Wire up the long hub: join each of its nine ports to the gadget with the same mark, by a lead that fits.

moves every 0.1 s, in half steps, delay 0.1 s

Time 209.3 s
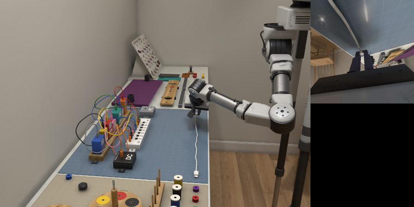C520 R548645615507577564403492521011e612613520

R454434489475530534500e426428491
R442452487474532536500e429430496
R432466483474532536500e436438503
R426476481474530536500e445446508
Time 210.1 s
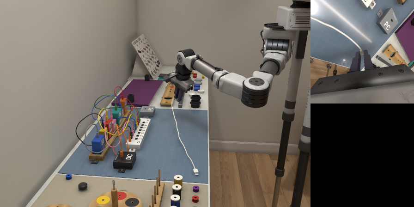C520 R523626608485594531435466568011e586587520

R418480482474532536500
R418482482474532536500e477462509
R419486483474530536500
R421492484474530536500
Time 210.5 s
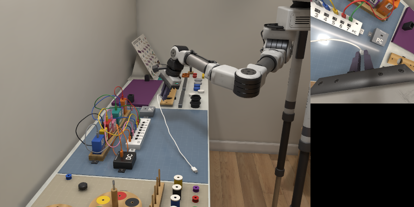C520 R505622604466592519462468587011e579579522

R422500486474530536500
R425518488476530537500e492496506
R433532492476530537500
R453548493477528533500
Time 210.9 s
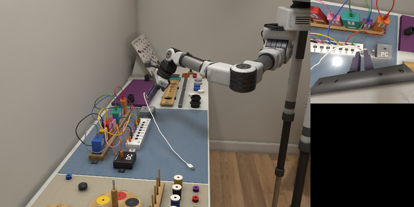C520 R489622601446584512490480598011e576577524

R474558496479524530500
R491558498485520524500
R500548500487516518500
R502528501e507514498
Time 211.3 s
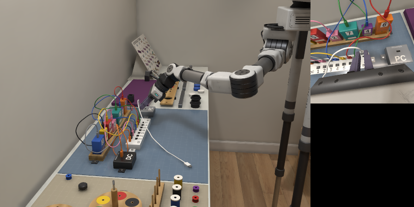C520 R482633600432572511511496599011e578583524

R502512501497502503500
R500502500
hold
hold
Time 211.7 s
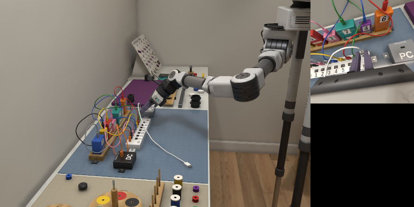C520 R482637600429569511515500599011e579585524

R500512500501500498500
R500522500500500497500
R500524500500500497500
R500520500500500497500
R500518500
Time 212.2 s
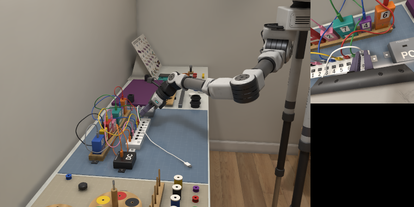C520 R482641600430571511515500599011e579587524

R500516500
R500518500e497502503
R500524500e496502505
R499530502500500497500e496510507
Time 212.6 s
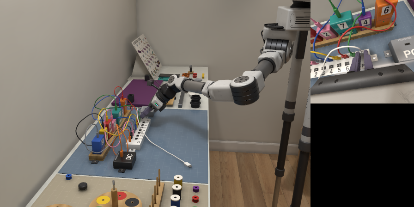C520 R482644600430571511515500599011e579588524

R497532500500498494500
R500532500
R500528500
R500514500500500494500
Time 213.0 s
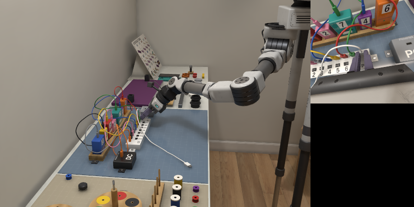C520 R482645600429570511515500599011e579590525

R500500500498500496500
R500498500
hold
hold
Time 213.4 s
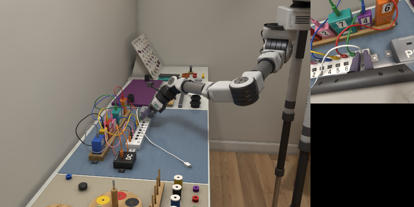C520 R481645600430571510515500599011e579589525

R501498498500500500510
R501498498500500500506
hold
hold
hold
